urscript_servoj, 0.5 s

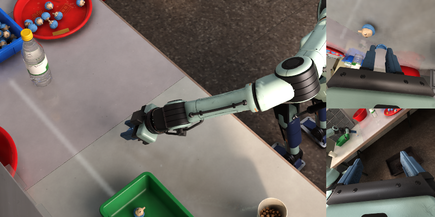R joints -1 11 -11 111 55 67 74, 348 -85 251, 12 90 -41, 91 -27 -32, 94. L joints 119 61 79 73 -36 33 -35, 138 772 47, 61 28 -74, -53 84 -12, 28. Torso joints 278. Camera -554 1200 1333, 44 -35 -83, -66 -75 -3
servoj([-0.0253, 0.1952, -0.1941, 1.9339, 0.9673, 1.1685, 1.2846]) # right
rq_move(0) # right
servoj([2.0703, 1.0691, 1.3811, 1.2729, -0.6229, 0.5710, -0.6116]) # left
rq_move(180) # left
set_torso([0.278])

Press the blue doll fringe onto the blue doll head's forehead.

servoj([-0.0264, 0.1930, -0.1937, 1.9326, 0.9663, 1.1691, 1.2876]) # right
servoj([1.8433, 0.5594, 0.8653, 1.5947, -0.9766, 0.2427, -0.2805]) # left
rq_move(193) # left
set_torso([0.277])
